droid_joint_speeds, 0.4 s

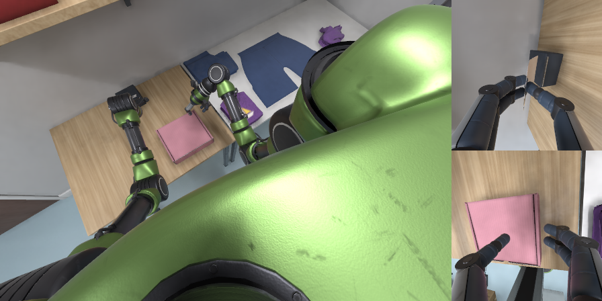R joints 7 7 112 58 -105 103, 519 -151 961, 17 24 -96, 0 -97 -24, 55, tips 0 -36 145, 12 36 147, -12 35 147. L joints -13 22 87 -6 -85 14, 755 104 980, 91 2 -42, -42 -1 -91, 0, tips 0 5 145, 12 -7 146, -12 -7 146. Torso joints 653. Base. Camera 78 -30 1629, 26 -18 -95, -56 -83 0

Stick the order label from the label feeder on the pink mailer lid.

[0.00, 0.00, 0.00, 0.00, 0.00, 0.00, 0.56, 0.000, 0.000, 0.000, 0.000, 0.000, 0.000, 0.000, 0.000, 0.000, -0.20, -0.34, 0.50, -0.07, -0.18, 0.14, 1.00, 0.000, 0.000, 0.000, 0.000, 0.000, 0.000, 0.000, 0.000, 0.000, 0.000, 0.000, 0.000, 0.000]
